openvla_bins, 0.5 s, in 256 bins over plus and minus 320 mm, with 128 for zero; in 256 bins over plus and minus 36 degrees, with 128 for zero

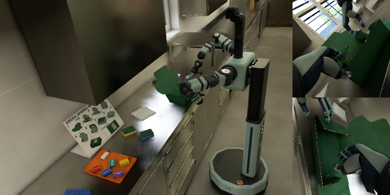R 398 -114 2102, 22 86 46, -97 21 8, 23, tips 13 23 104, 18 59 105, 3 59 105, -11 60 102. L 332 -14 1985, -13 49 86, 44 81 -39, 53, tips 12 -7 105, 17 -72 106, 3 -72 105, -10 -73 102. Base. Camera 1975, -14 -87 -48

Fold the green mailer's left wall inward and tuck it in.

122 120 139 122 64 103 88 128 128 128 128 128 128 128 128 128 128 128 128 128 128 128 128 128 128 162 128 128 128 128 128 128 128 128 128 128 128 128 128 128 128
